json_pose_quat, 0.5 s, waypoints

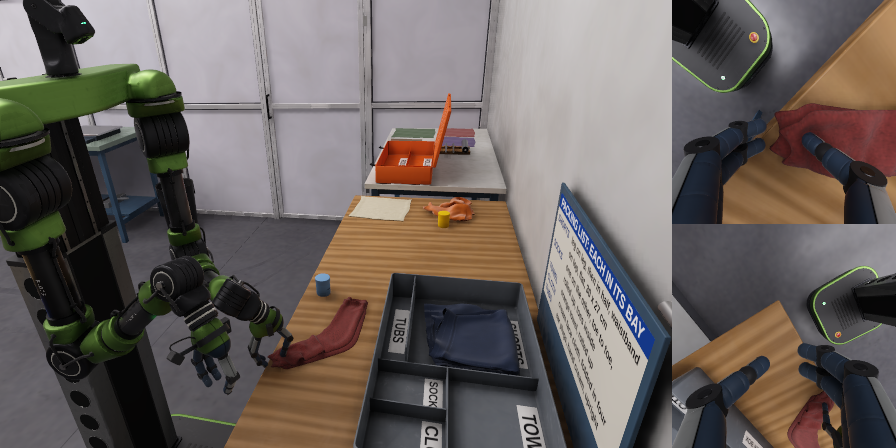R 421 -234 192, 0 0 -100, -91 42 0, 30, tips 0 -24 145, 12 23 147, -12 23 146. L 413 36 20, 4 3 -100, 79 61 5, 38, tips 0 28 145, 12 -27 147, -12 -27 146. Base. Camera 839 -819 849, -23 88 -42, 97 24 -5
{"right": {"position": [0.421, -0.234, 0.192], "rotation": [0.000, -0.541, 0.841, -0.002], "gripper": 0.030, "thumb": [0.000, -0.024, 0.145], "index": [0.012, 0.023, 0.147], "middle": [-0.012, 0.023, 0.146]}, "left": {"position": [0.413, 0.036, 0.020], "rotation": [0.012, 0.439, 0.898, 0.022], "gripper": 0.038, "thumb": [0.000, 0.028, 0.145], "index": [0.012, -0.027, 0.147], "middle": [-0.012, -0.027, 0.146]}, "base": [0.000, 0.000, 0.000]}

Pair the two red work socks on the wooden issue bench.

{"right": {"index": [0.012, 0.024, 0.146], "middle": [-0.012, 0.024, 0.147]}, "left": {"position": [0.418, 0.040, 0.019], "rotation": [0.013, 0.439, 0.898, 0.028], "gripper": 0.023, "thumb": [0.000, 0.020, 0.145], "index": [0.012, -0.018, 0.147], "middle": [-0.012, -0.020, 0.146]}}
